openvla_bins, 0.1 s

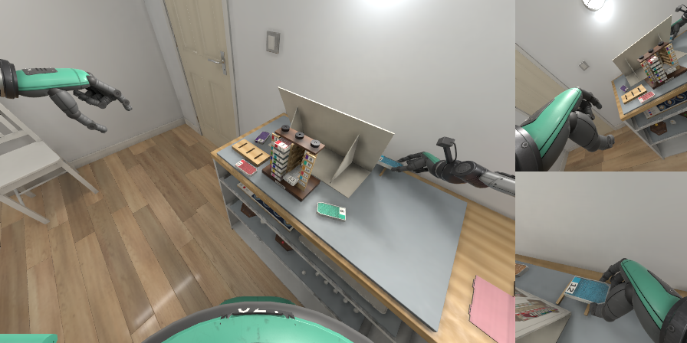R 547 -25 670, -45 18 87, 70 -53 47, 27, tips 15 17 124, 15 74 125, 7 45 63, -10 42 57, -22 42 52. L -338 -130 404, 22 44 87, -61 76 -23, 39, tips 15 -10 124, 15 -84 125, 6 -44 74, -10 -40 66, -21 -39 59. Base. Head 0 45. Camera 544, 0 -68 -74

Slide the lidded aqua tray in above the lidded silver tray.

132 132 122 128 122 122 32 128 128 128 128 128 128 128 128 128 128 128 128 128 128 128 128 128 128 128 128 128 103 128 128 128 128 128 128 128 128 128 128 128 128 128 128 128 128 128 128 128 128
